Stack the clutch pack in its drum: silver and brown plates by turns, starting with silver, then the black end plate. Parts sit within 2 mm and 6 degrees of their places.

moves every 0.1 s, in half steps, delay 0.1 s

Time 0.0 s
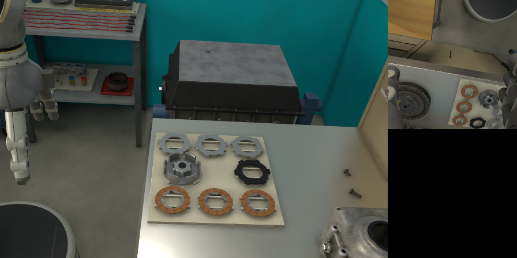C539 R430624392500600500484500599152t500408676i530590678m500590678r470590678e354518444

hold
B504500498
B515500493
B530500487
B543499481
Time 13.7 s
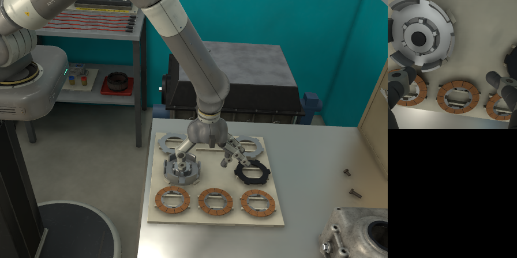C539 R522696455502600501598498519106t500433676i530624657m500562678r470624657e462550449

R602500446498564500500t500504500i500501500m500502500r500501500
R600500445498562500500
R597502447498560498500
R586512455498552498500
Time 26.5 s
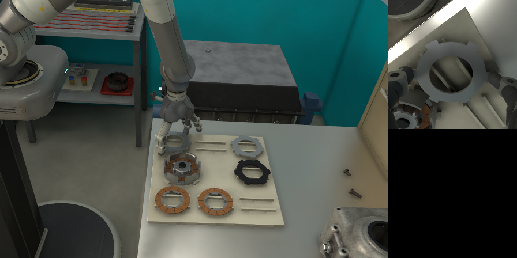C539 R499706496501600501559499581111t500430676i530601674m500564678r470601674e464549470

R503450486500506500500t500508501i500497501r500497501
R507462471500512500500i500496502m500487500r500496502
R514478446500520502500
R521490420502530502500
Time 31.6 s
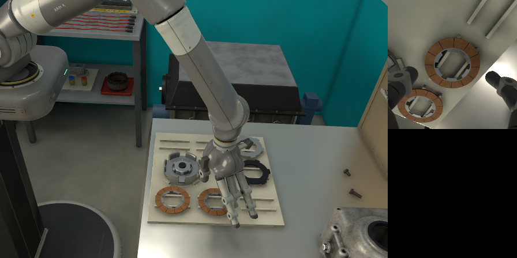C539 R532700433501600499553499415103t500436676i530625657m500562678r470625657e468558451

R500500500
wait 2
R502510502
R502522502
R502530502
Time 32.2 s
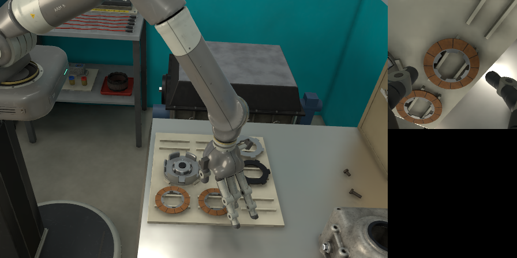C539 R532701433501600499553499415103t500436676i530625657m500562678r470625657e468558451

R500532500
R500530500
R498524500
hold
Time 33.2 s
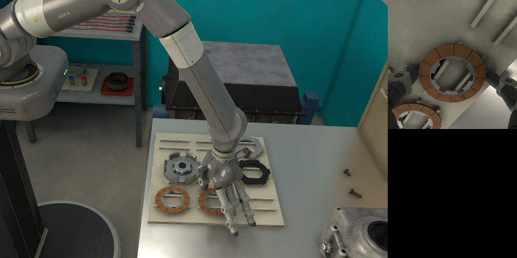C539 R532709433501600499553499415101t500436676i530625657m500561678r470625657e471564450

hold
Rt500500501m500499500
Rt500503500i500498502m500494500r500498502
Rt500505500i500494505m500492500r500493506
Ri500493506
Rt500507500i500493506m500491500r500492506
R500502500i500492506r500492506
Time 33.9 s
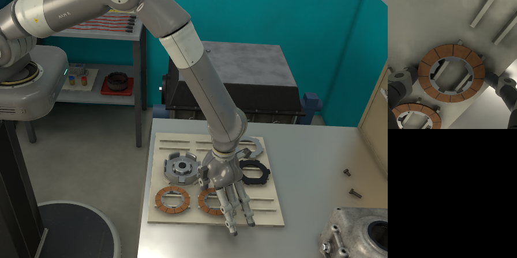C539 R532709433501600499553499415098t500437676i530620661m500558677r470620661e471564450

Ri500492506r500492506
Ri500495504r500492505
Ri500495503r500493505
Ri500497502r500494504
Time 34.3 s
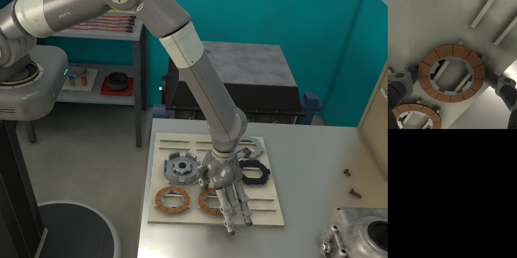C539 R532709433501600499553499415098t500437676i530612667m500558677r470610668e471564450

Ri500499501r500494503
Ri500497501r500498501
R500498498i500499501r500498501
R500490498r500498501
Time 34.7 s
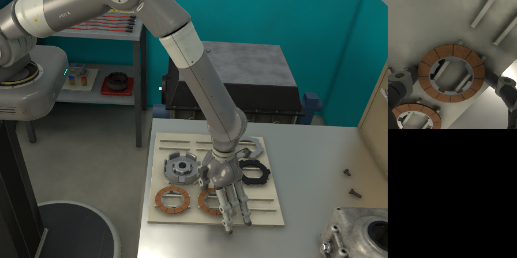C539 R532709433501600499553499415097t500437676i530607670m500558677r470604672e471564450

R500474500t500507501i500498501
R500458502i500502498
R495450503
R490450510500496502500t500506500i500499500
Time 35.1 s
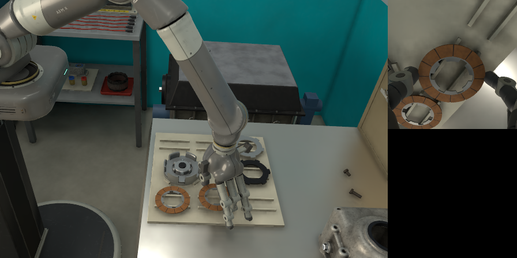C539 R532704433501600499553498415097t500438676i530607671m500558677r470602673e469560451

R476460530500486502500i500495503
R454478559500474500500
R436490582500464500500i500495503m500491501
R421496597500456502500
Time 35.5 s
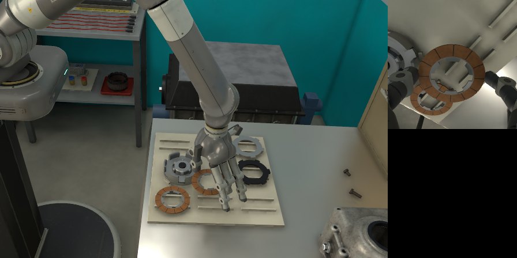C539 R525696442501600499565498424097t500438676i530605672m500558678r470601673e464551454

R421504597500456502500
R434514583500464500500
R455518557502474500500
R474516530502486502500
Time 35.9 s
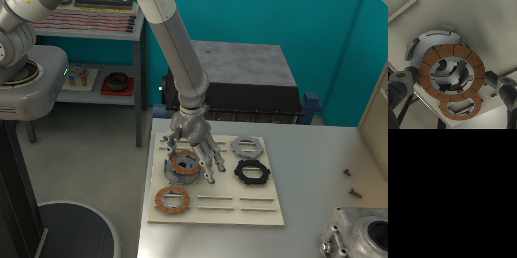C539 R509698462502600499585498447097t500438676i530602673m500558678r470601673e458543463

R490510510
R497506504
hold
hold
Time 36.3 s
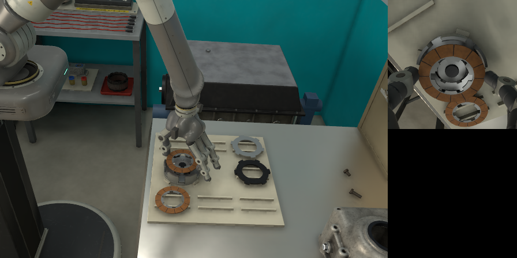C539 R507700464501600499587498450097t500438676i530602673m500558678r470601673e459543464

hold
R500504500500498500500
R500510500498498502500
R500516500
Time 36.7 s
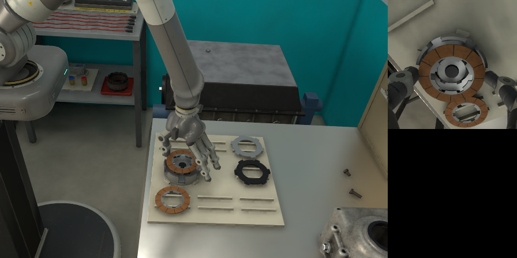C539 R507700464501600499587499451097t500438676i530602673m500558678r470601673e459544464

R500518500
R500518498
R500518500t500505500i500499500m500493500
R502512502t500502500m500498500
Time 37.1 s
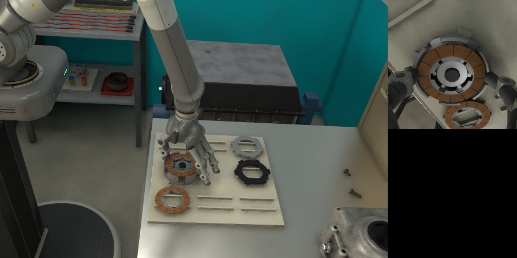C539 R506704464500600498587499451097t500438676i530602673m500558678r470601673e462547465

Rt500499500i500501500m500501500
R502500500500500498500t500498500i500501500m500502500
Rt500497500m500503500
Rt500497500m500504500
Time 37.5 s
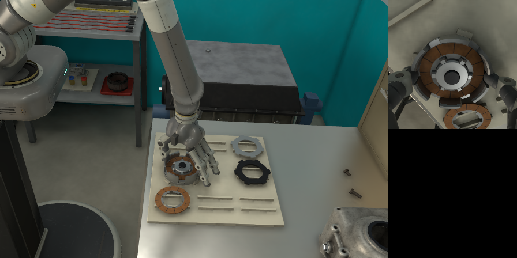C539 R507705464501600498587499451101t500436676i530603673m500560678r470601673e463548465

hold
Rt500498500m500502500
hold
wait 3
R500492500
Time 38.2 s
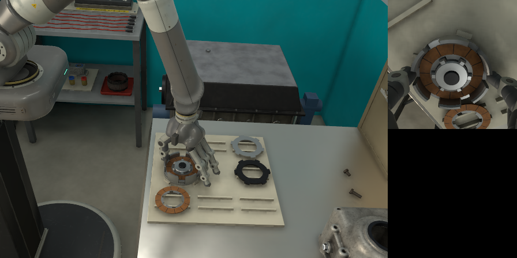C539 R507705464501600498587498451108t500433676i530602673m500563678r470601673e463548465

R500480500t500495500i500506496m500505500r500507496
R500466502t500493500i500514491m500506500r500515491
R502458502500498500500t500494500i500515490r500516489
R517464509500488500500t500497500i500514489m500503500r500514490
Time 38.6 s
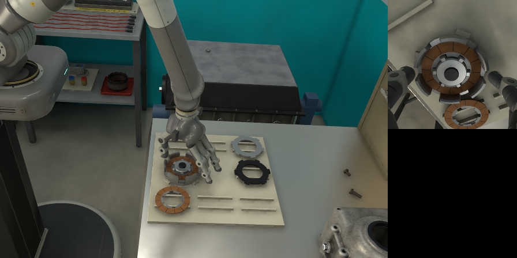C539 R507701465501600498587498451114t500430676i530608670m500567678r470608670e460545465

R535478521500476502500i500509492r500509492
R562490536500460502500t500501500i500507494r500506495
R583498548500446500500t500501500r500503497
R594500554500438500500r500503497
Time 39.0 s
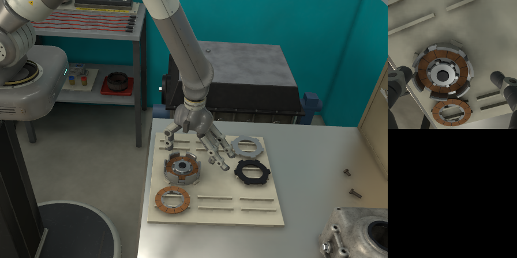C539 R512696468501600498593499463120t500427676i530621659m500570678r470621660e459544466

R597500557502434500500r500505496
R599500557502434498500
R600500555500434498500
R597502557500434498500
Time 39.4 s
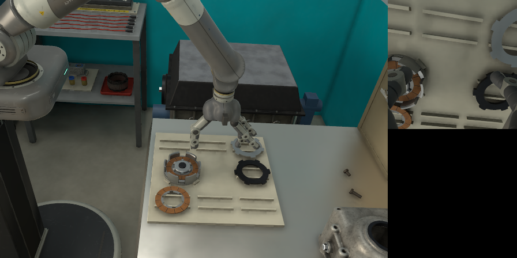C539 R536695482501600500598499517119t500427676i530625657m500570678r470622660e469555466

R595504556500436498500
R583512548500444498500
R564520536502456498500
R541522522502474498500
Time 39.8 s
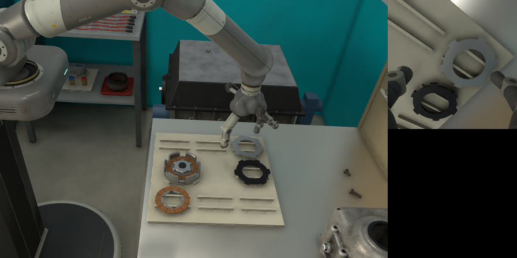C539 R556697493500600500579500561119t500427676i530625657m500570678r470623658e478572469

R519518510500488498500
R506508503
R502502500
hold
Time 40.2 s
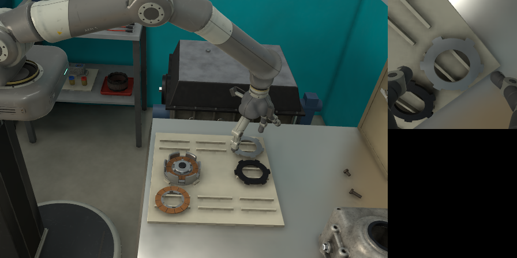C539 R562701497500600501570499571119t500427676i530625657m500570678r470623658e481580471

hold
R500510500
R500522500
R500532500
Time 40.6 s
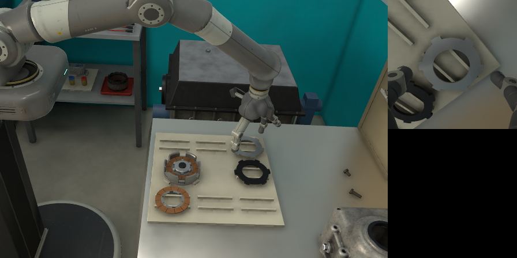C539 R562702497501600501570499571119t500427676i530625657m500570678r470623658e481580471

R500532500
R498528500e506520491
R500522500e505518493
R500512498
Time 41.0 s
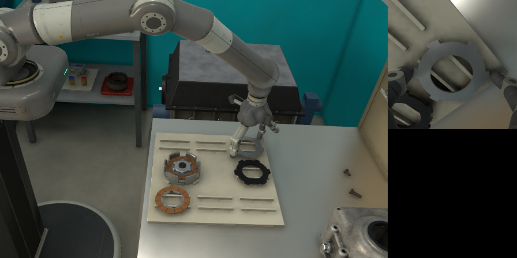C539 R562709497501600501571499571119t500427676i530625657m500570678r470623658e483585471

hold
Rt500505500m500493500r500501499
Rm500490500
Rt500505500m500496500
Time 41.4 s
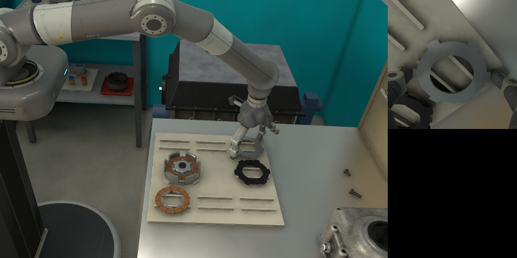C539 R562709496501600501571499571117t500428676i530624657m500568678r470623659e483586471

Rt500505500m500501500r500502498
Rt500502501m500497501
Rt500505501i500495504m500491501r500499500
Rt500507501i500493506m500487500r500495504
Ri500493506m500488500r500492506
Rt500509501i500492506m500488500r500494505
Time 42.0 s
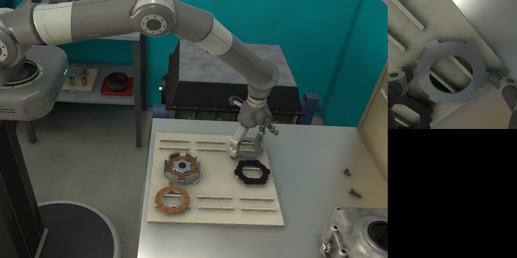C539 R562709496501600501571499571112t500429676i530621660m500565678r470618663e483586470

Ri500492506r500496503
Rt500510501i500492506r500498501
Ri500492505
Rt500509501i500492505r500498501
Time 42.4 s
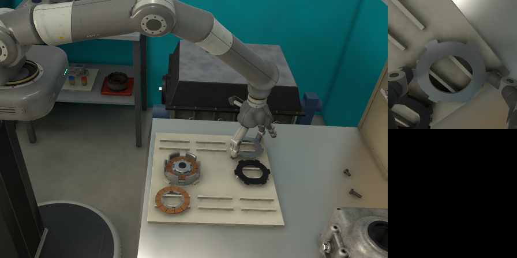C539 R562709496501600501571499571111t500429676i530612667m500564678r470610669e483586470

R500498502i500492505m500488501r500496503
R500492502i500492504r500495503
R500476500t500509501r500497502
R500456500i500496502r500501499
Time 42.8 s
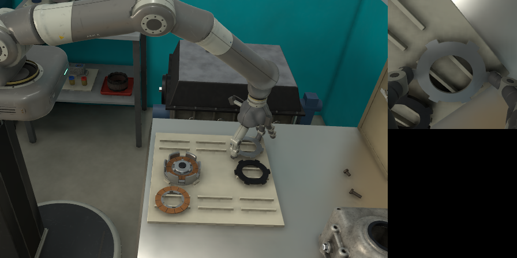C539 R562709497501600501571499571111t500430676i530602673m500564678r470606672e483586470

R494446497500504500500i500496502r500499500
R489448494500508500500
R471460482500520500500m500487500r500497502
R443476467500538500500i500498500r500496502
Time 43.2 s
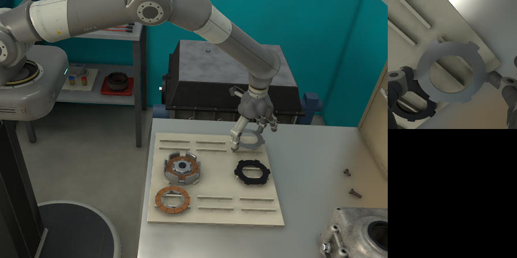C539 R561699496501600501573499569111t500430676i530596676m500565678r470603673e480577469

R419488452500554500500
R401496441500566502500r500499500
R394498437502572502500r500498501
R392500435500572502500
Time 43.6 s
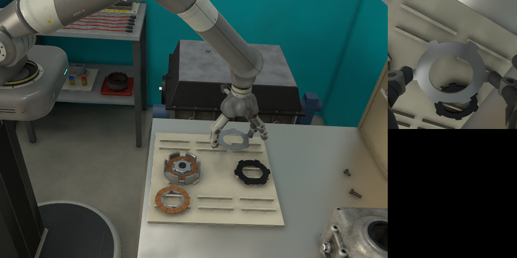C539 R545696486502600500593498536111t500430676i530594676m500564678r470600674e472561466

R390500435500572502500
R392500437500572502500
R401504441500566502500
R417512452500556502500
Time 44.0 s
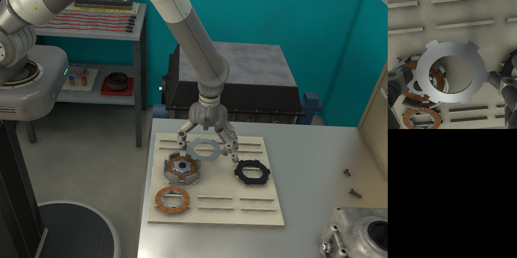C539 R524696474502600500599498487111t500430676i530594676m500564678r470598675e462547464

R443518467500540502500
R469516482500520502500
R487510492500506502500
hold
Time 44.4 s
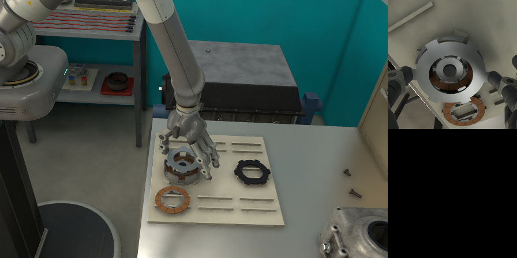C539 R507699464502600499587498451111t500430676i530594676m500564678r470598675e458543463

hold
hold
R500506502500500500500
R500510500
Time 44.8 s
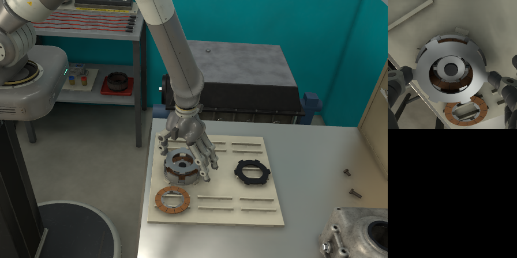C539 R507699464501600499587499451111t500430676i530594676m500564678r470598675e459543463

R500514500
R500516500
R500516500500500498500
R502516500
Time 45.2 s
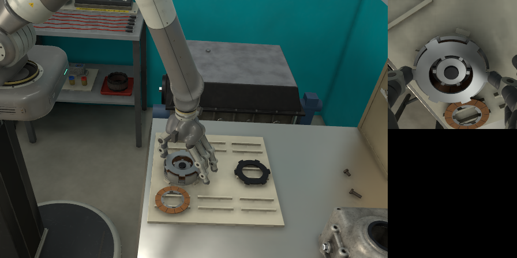C539 R507703464501600499587499450111t500430676i530594676m500564678r470598675e461546463

R500518500
R500516500t500507501m500491501r500499500
R500508500t500502500m500497500r500499500
Rt500499500m500501500r500501500
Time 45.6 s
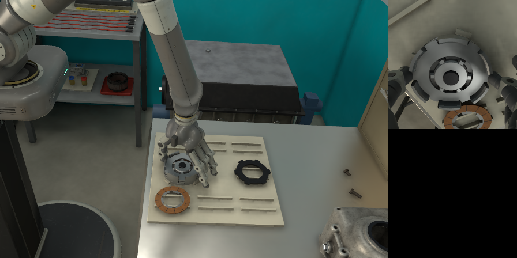C539 R507706464502600499587498450111t500430676i530594676m500564678r470598676e463548463

Rt500498500m500502500r500501500
R500500500t500497501m500503500
Rt500497501
Rt500497500i500506498m500504500r500505497
Rt500497500i500515492m500507500r500514492
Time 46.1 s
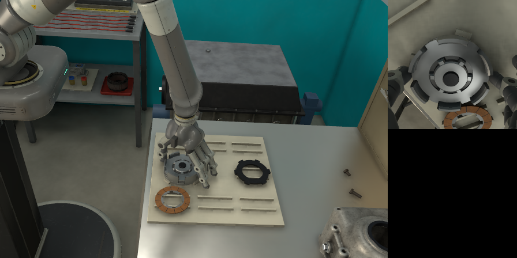C539 R507707464502600499587498450118t500426676i530594676m500567678r470598675e463548463

Ri500517491r500519487
Rt500499500i500516490r500517487
Ri500514490r500510492
Ri500512491r500509493
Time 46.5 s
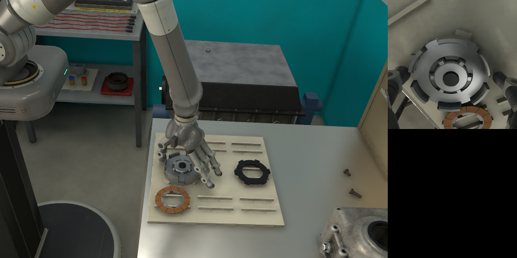C539 R507707464502600499587498450127t500424676i530612667m500573678r470614666e463548463

Ri500509493
R500498500t500500499r500505496
R500490500r500503497
R500480500t500503500i500501499m500496500r500502498
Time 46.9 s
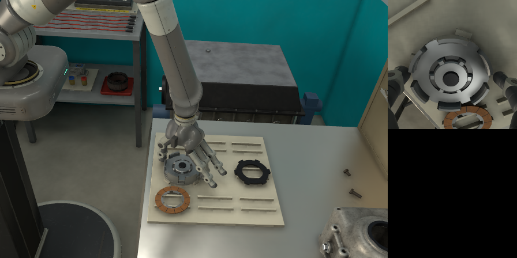C539 R507707464502600499587498450127t500424676i530624658m500574678r470622659e463548463

R500464500t500512500m500489500r500502498
R500452498500504500500t500503501i500499500m500496501
R498458491500518502500t500501500i500500499m500498500
R495472481502536502500t500505500i500501499m500496500
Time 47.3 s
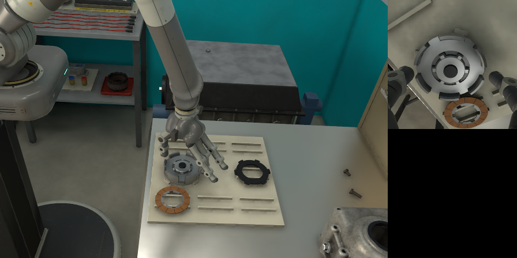C539 R507699464502600499586498449113t500430676i530624657m500567678r470621660e458543463

R492488466500560500500t500499500i500501500m500495500
R489498451500582500500t500501500i500501500m500499500
R489500447500592500500t500503500m500498500
R490500445500596500500e502502500
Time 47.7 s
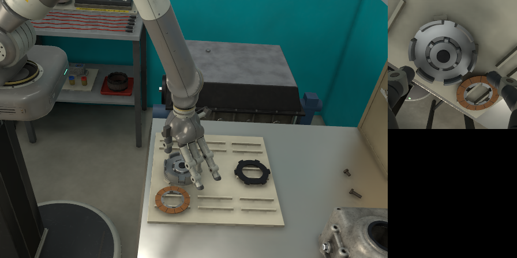C539 R505696457501600499556498417111t500430676i530625656m500564678r470621660e456541464

R490500445500596500500t500505499e504502501
R488500443500596500500t500501500m500498500e505504505
R488500445500596502500t500504500i500497502m500493500r500501499e507506507
R489502447500594502500t500499500i500499500m500499500r500503497e511510506
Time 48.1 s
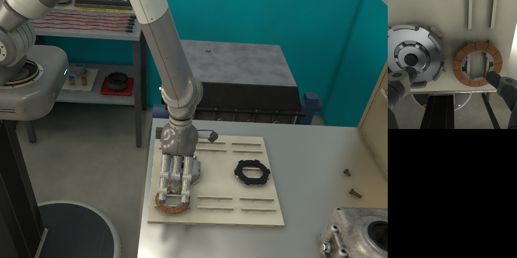C539 R503696446500600499493499400105t500434676i530625657m500563678r470621660e457541465

R490512453498582500500t500504500i500499501m500494500r500502498e516514503
R490522464498564500500t500501500i500502498m500503500r500505496
R494522479500538500500
R498518489500516500500
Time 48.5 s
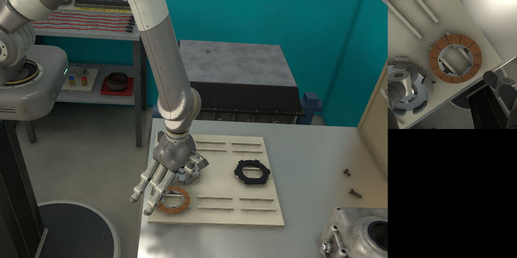C539 R500698434499600499429499430099t500436676i530625657m500558678r470621660e460544465

R501510496498506500500i500505496r500501499
R500502500i500505496
R500498500500498500500
hold
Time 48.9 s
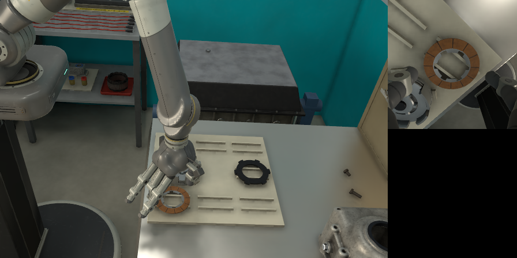C539 R500701433499600499423498436103t500436676i530623659m500562678r470625657e462546465

hold
R502510500
R502522500
R502532500
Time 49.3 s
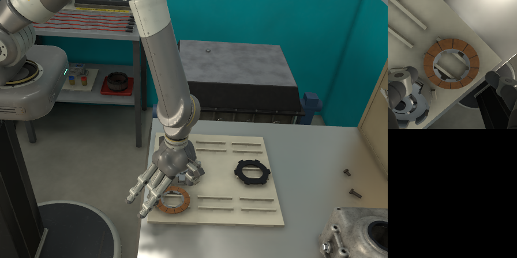C539 R500701433499600499423499436103t500436676i530625657m500562678r470625657e462547464

R500534500
R498528500
R500520500
R500512500
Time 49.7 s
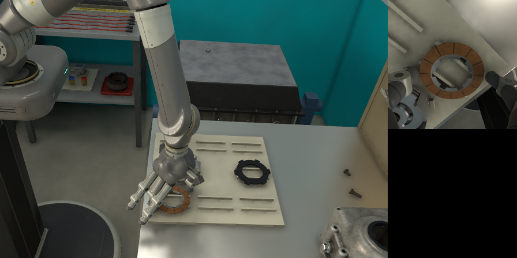C539 R500708432499600499424498436103t500436676i530625657m500562678r470625657e466552462

R500504500
Rt500505500m500496500
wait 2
Rm500495500
hold
Rt500499500m500499500
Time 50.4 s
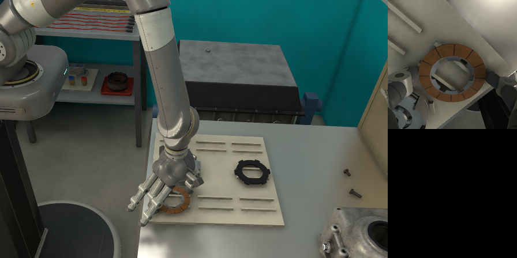C539 R501709432499600499424499435100t500437676i530625657m500560678r470625657e466552461

Rt500503500i500498501m500495500r500498502
Rt500505500i500494505m500492500r500494505
Ri500493506r500493506
Rt500507500i500492506m500492500r500492506
Ri500492506r500492506
Ri500492506r500492506
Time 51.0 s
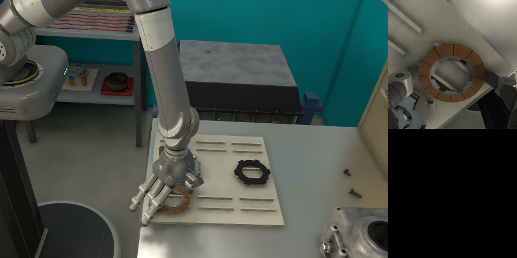C539 R501709432499600499424499435098t500438676i530618663m500559678r470618663e466552461

Ri500492505r500492505
Ri500492505r500493504
Ri500493504m500492500r500495503
Ri500494504r500494503
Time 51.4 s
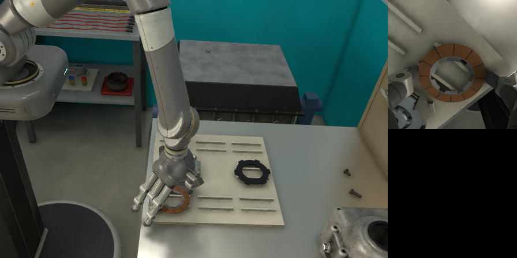C539 R501709432499600499424499436098t500438676i530608670m500559678r470608670e466552461

hold
R500498500
R500490500
R500474500
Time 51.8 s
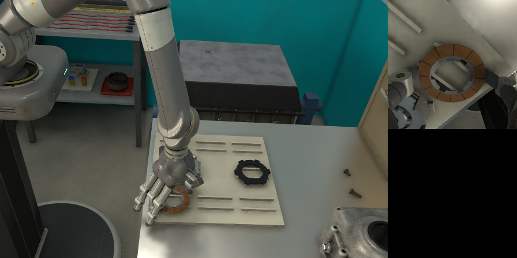C539 R501709432499600499424499436097t500438676i530602673m500559678r470602673e466552462

R500458500
R499450504500496500500
R502452511500492500500
R504462531500476502500
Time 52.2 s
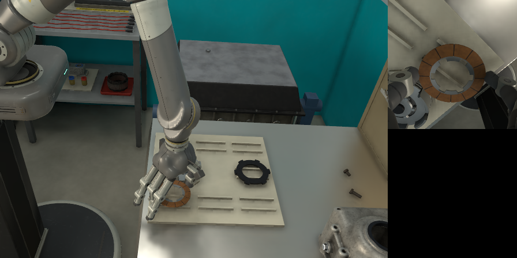C539 R501701433499600499424499435097t500438676i530602673m500559678r470602673e462547464

R512478557500454502500
R517490583500436500500
R518498599500424500500
R519504597500424500500
